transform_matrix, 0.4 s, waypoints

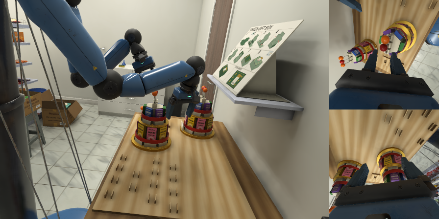R 569 -37 224, -9 25 -96, -95 -32 0, 94. L 461 125 313, 44 -7 -89, -87 18 -45, 38. Base. Camera 339 -821 523, 20 92 -33, 98 -17 11
right matrix: 0.310 -0.947 -0.087 0.569 -0.913 -0.322 0.252 -0.037 -0.267 0.001 -0.964 0.224; gripper: 0.094
left matrix: -0.197 -0.874 0.443 0.461 -0.980 0.184 -0.073 0.125 -0.017 -0.449 -0.893 0.313; gripper: 0.038
base: 0.000 0.000 0.000

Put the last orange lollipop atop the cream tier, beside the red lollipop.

right matrix: 0.310 -0.947 -0.087 0.569 -0.913 -0.322 0.252 -0.037 -0.266 0.001 -0.964 0.224
left matrix: -0.197 -0.876 0.440 0.442 -0.980 0.189 -0.063 0.260 -0.028 -0.443 -0.896 0.243; gripper: 0.035
